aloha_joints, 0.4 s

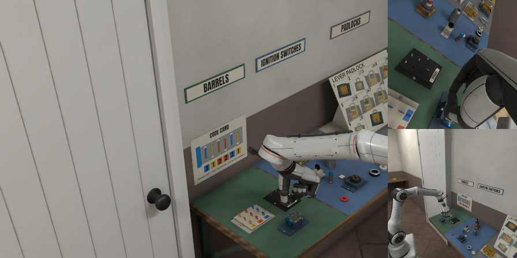R joints -24 10 100 -58 94 83, 558 109 66, -2 11 -99, 20 -97 -12, 0, tips 24 57 155, 26 75 157, 9 63 91, -14 59 82, -31 59 74. Torso joints 338. Base. Camera -526 939 1144, 79 -36 -49, -45 -89 -8
[-0.422, 0.179, 1.750, -1.018, 1.640, 1.452, 0.00, 0.024, 0.057, 0.155, 0.026, 0.075, 0.157, 0.009, 0.063, 0.091, -0.014, 0.059, 0.082, -0.031, 0.059, 0.074, 0.338, 0.000, 0.000, 0.000]

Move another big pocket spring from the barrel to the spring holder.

[-0.419, 0.113, 1.847, -1.023, 1.406, 1.337, 0.00, 0.025, 0.061, 0.153, 0.028, 0.071, 0.154, 0.009, 0.063, 0.091, -0.015, 0.060, 0.082, -0.030, 0.059, 0.074, 0.338, 0.000, 0.000, 0.000]
